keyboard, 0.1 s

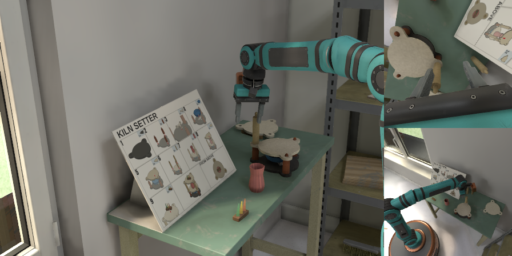R 175 610 1585, -9 99 8, -99 -7 -13, 63. Camera 789, -1 37 93, 100 3 0

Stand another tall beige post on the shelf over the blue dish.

> a6 w1 k4 e2
